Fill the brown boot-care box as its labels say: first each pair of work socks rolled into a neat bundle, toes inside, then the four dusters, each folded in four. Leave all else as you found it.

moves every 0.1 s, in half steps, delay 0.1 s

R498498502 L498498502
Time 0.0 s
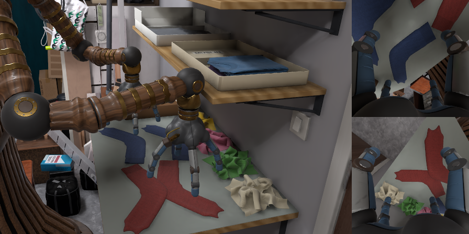C524 R511638466500600500479500598196t500390679i609500679m500609679r391500679e418575420 L458649578500600500521500402195t500610679i610500679m500390679r390500679e389591655

Li503500499r497500499
Li513500495r487500495
Li523500489r477500489
Li525500486r471500483
Li523500484r477500484
Li515500488r485500489
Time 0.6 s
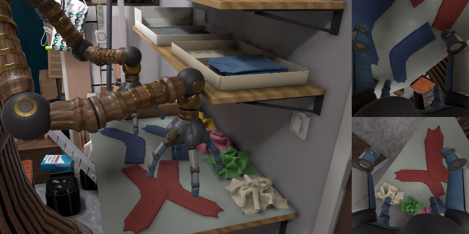C524 R511638466500600500479500598196t500390679i609500679m500609679r391500679e418575420 L458649578500600500521500402195t500610679i633500668m500390679r365500666e389591655

Li510500492r492500494
hold
hold
Ri503500499r497500499
Ri513500494r487500494
Ri523500489r477500489
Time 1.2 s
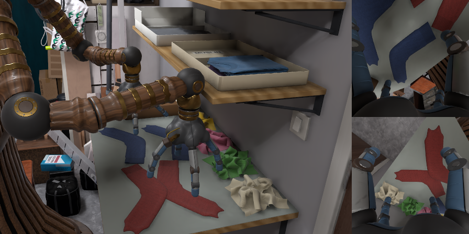C524 R511638466500600500479500598196t500390679i610500679m500609679r390500679e418575420 L458649578500600500521500402195t500610679i646500657m500390679r355500658e389591655

Ri526500486r474500486
Ri522500486r478500486
Ri516500488r484500488
hold
hold
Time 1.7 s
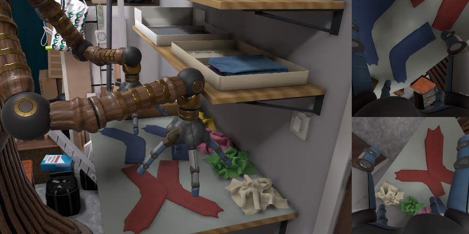C524 R511638466500600500479500598196t500390679i641500662m500609679r359500662e418575420 L458649578500600500521500402195t500610679i646500657m500390679r355500659e389591655

R496498501t500501500 L497500504500502500500t500499500m500501500
R485500506t500506500m500494500 L497502510500510500500t500494500m500506500
R472500512500502500500t500511500m500489500 L496502516500518500500t500488500m500512500
R467502515t500512500m500489500 L495502518500522500500t500489500m500512500
R467502515t500509500m500489500 L497502518498524500500t500491500m500511500
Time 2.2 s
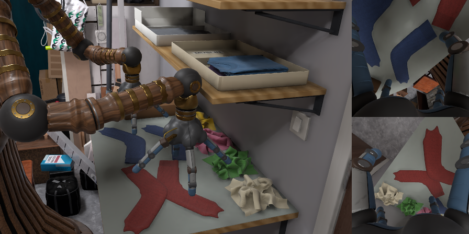C524 R509639467500600500480500598188t500396679i646500658m500603679r354500658e415576420 L458649580500600500513500401187t500603679i646500657m500397679r355500659e389590657

R468502513500502500500t500506500m500489500 L499504520498524500500t500494500m500511500
R467504515t500505500m500489500 L497504520500524500500t500495500m500511500e510480526
R469506518500502500500t500505500m500489500 L497502520500524500500t500495500m500511500e512478526
R473506520t500507500m500489500 L497504520500524500500t500493500m500511500e509480524
R475504520500502500500t500507500m500489500 L497504522500526500500t500492500m500511500e507480523
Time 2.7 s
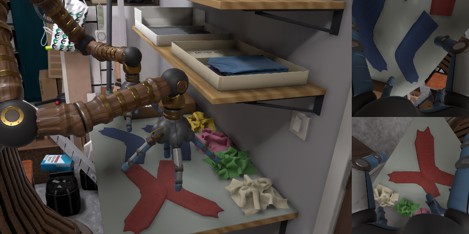C524 R500640471500600500482500598159t500409679i646500658m500587679r354500658e409580421 L458650585500600500489500401158t500592679i646500657m500414679r355500659e390585664

R478504523t500508500m500489500 L497504522500526500500t500492500m500511500e507478523
R482506526500502502500t500508500m500489500 L497504522500528500500t500492500m500512500
R482506528t500508500m500489500 L496504524500530500500t500492500m500512500
R483506530t500508500m500488500 L498504524498530500500t500492500m500512500
R483506530t500508500m500488500 L498504524498530500500t500492500m500512500
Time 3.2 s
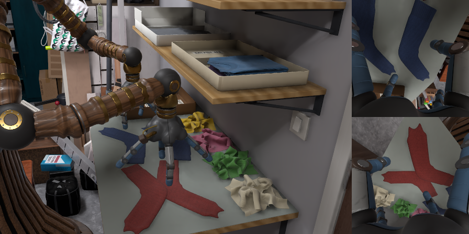C524 R495642478500600500483500599131t500420679i646500658m500570679r354500658e406583423 L458652590500600501463500407129t500579679i646500657m500431679r355500659e391579671

R483508532500502500500t500508500m500488500 L496504526500530500500t500492500m500512500
R483508534t500509500m500487500 L496504526500532500500t500490500m500512500e512470526
R483508534500502500500t500511500m500487500 L496504524500534500500t500489500m500513500
R483508534t500512500m500487500 L496506526500534500500t500488500m500513500
R482510536t500512500m500487500 L496506528500534500500t500488500m500513500
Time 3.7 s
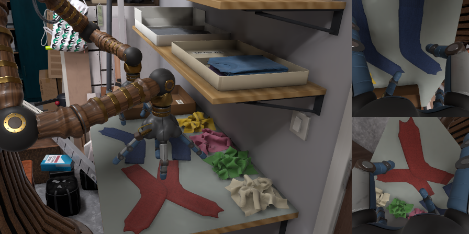C524 R491645486500600500485500599099t500434679i646500658m500552679r354500658e406586427 L457654597500600500436500423097t500565679i646500657m500448679r355500659e393572678

R482510538500502500500t500513500m500487500 L496506528500534500500t500487500m500513500
R484510538t500513499m500487499 L498504528500534500500t500487500m500512500
R484510538t500513499m500493499 L498504526500534500500t500487500m500506500e511466520
R484510540500502498500t500513500m500495500 L498504526500534500500t500487499m500505499e513466520
R484510540t500512500m500498500 L496506526500534500500t500487499e509470518
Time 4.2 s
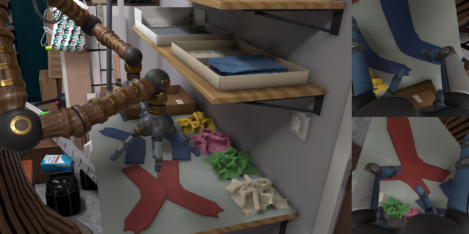C524 R487648497500600500486500599061t500454679i646500658m500535679r354500658e406590432 L457655605500600500414500449060t500546679i646500657m500466679r355500659e394563685

R484512540500502500500t500505500m500499500 L496506526500534502500t500494498i498500502m500511496r501500500
R484510540t500506497i499500501m500488495r501500501 L496504526500534500500t500499500i499500500m500501500r499500499
R484512540t500502500i500500499m500499500r500500499 L496504524500534500500t500499500m500500501
R486512540500502500500t500503499m500495498 L496504524500532500500t500490497i498500502m500511495r498500499
R486510538t500510496i497500503m500487494r503500503 L496504524500532500500t500500501i503500497m500497501r497500497
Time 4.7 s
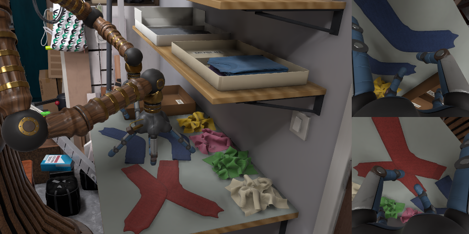C524 R483652508500600500487500599041t500466677i646500658m500527677r354500658e406593438 L457657612500600500402500481046t500536678i643500660m500470678r357500661e395555690

R486510538t500500501i503500497m500504501r497500497 L499504522500530500500t500499500m500501499
R486510538t500501500i504500496m500500501r496500496 L499504522500530500500t500503502i505500496m500492503e511474510
R486510538500502500500t500496503i504500496m500511504r496500496 L497504522500530500500e511472510
R488510537i502500498m500506502r498500498 L497504520500528500500e509476509
R489510535 L497504520500526500500e507480507
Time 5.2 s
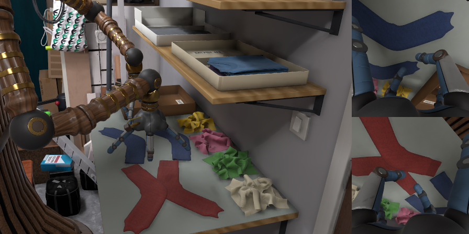C524 R480655519500600499489500599039t500469677i645500658m500527677r355500658e408596445 L457659618500600500401500511043t500533678i645500659m500470678r355500658e397548694

R489510535 L497504520500526500500e507480507
R489510535502502498500 L497502518500526500500
R489510533 L496502516500524500500
R489508533 L498502516500524500500
R491508533500500500500 L498502516500524500500
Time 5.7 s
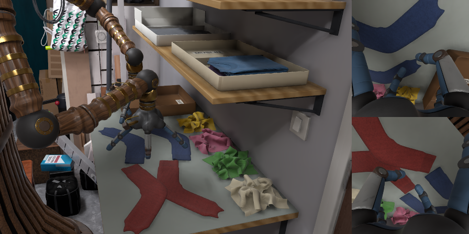C524 R477658529500600500490500600045t500468679i646500658m500532678r354500658e408598451 L456660624500600500407500536044t500533679i646500657m500469679r354500658e398543696

R491510533500502500500 L498502516500522500500
R491510531 L498502516500522500500
R492508529 L498502516500520500500
R493504517 L499502508500512500500
hold
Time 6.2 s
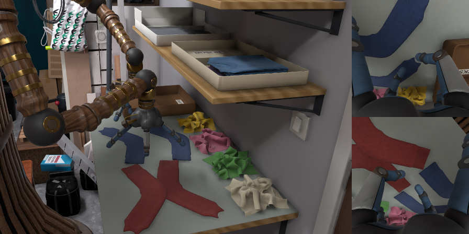C524 R475661539500600500491500600045t500468679i646500658m500532678r354500658e410600458 L456661628500600500417500556044t500533679i646500657m500469679r354500658e398538698

hold
hold
hold
hold
R496498497 L496496497
hold
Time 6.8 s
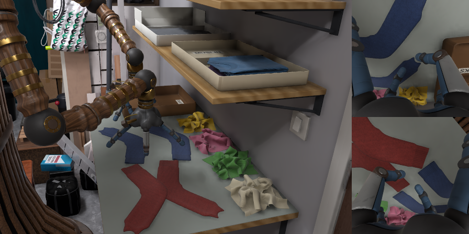C524 R475661540500600500491500600045t500468679i646500658m500532678r354500658e410600458 L456662629500600500418500557044t500533679i646500657m500469679r354500658e399538698

hold
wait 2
R498498498
Re506508503 Le508500499
Re506514501 L498496498e508502501
R498498498e508518501 Le504506503
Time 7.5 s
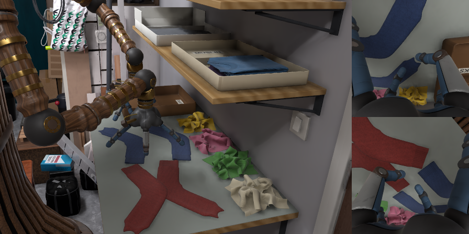C524 R475661539500600500491500600045t500468679i646500658m500532678r354500658e410601458 L456661629500600500418500557044t500533679i646500657m500469679r354500658e399538698

Re510520501 Le501510504
Re512524502 Le501512504
Re512526502 Le503512505
Re514530502 Le503514507
R498498498e516532502 Le501516506
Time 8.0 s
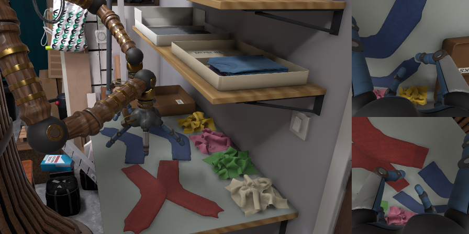C524 R475661539500600500491500600045t500468679i646500658m500532678r354500658e412607458 L456661629500600500418500557044t500533679i646500657m500469679r354500658e399540700

Re516532502 Le501516506
Re518532503 Le503514507
Re518534503 Le503516507
Re520534503 Le501518506
Re520534503 Le501518506
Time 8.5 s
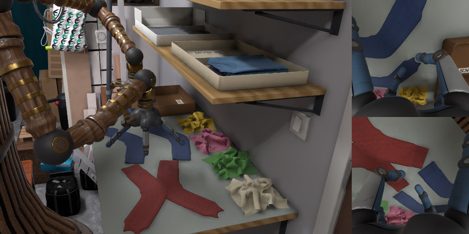C524 R475661539500600500491500600045t500468679i646500658m500532678r354500658e415617458 L456661629500600500418500557044t500533679i646500657m500469679r354500658e398544702

Re519534505 Le501516504
Re522532503 Le501516504
Re527526498 Le501518504
Re536516487 Le501516504
Re543508480 Le502516502
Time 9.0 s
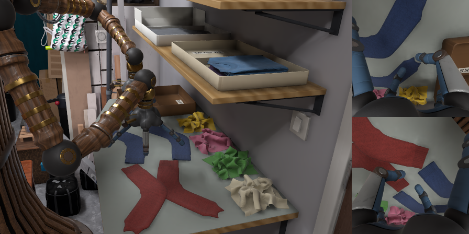C524 R475661539500600500491500600045t500468679i646500658m500532678r354500658e420626458 L456661629500600500418500557044t500533679i646500657m500469679r354500658e398549704

Re543504482 Le502516502
R498500498e537502485 L498500500e502512502
Re530502488 Le502510500
Re524502491 Le502510500
R498500498e519500495 Le502510498
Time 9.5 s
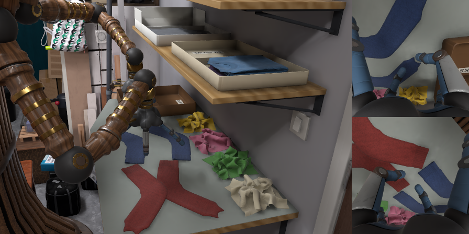C524 R475661539500600500491500600045t500468679i646500658m500532678r354500658e430628453 L456661629500600500418500557044t500533679i646500657m500469679r354500658e397552706

Re515500496
R498502498 L498500498
hold
hold
hold
